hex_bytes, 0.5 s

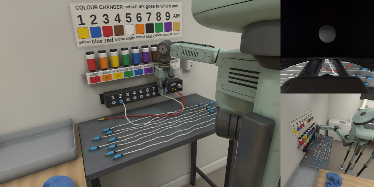R 102 310 888, -7 99 15, 92 0 40, 12. Base. Camera 416, -3 33 94, 100 8 0

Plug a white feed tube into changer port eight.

8078067FA80180C800CB17FC8007FF
